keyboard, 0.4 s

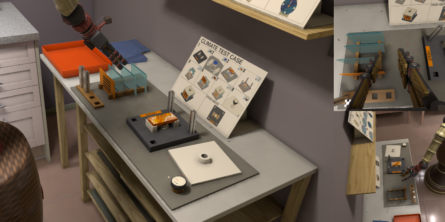R -152 629 1417, 55 76 33, 52 0 -86, 39. Camera 836, 4 52 86, 100 -7 0

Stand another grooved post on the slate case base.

> a82 f22 w33
